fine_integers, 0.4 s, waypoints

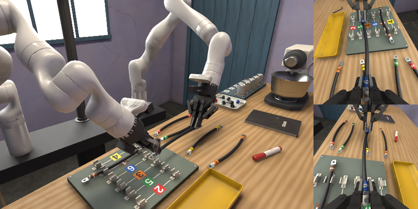R 653 -21 99, 3 65 -76, 97 16 17, 11. L 626 202 98, 15 -54 -83, -99 -6 -14, 11. Camera 1055 -333 469, -71 57 -41, 63 78 0
65318,-2071,9874,-16322,-20468,-7808,1070,62624,20195,9838,19628,-19250,7283,1064

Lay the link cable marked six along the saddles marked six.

63365,-11345,9675,-16666,-20243,-7897,0,60629,10992,9724,20217,-18847,7507,0
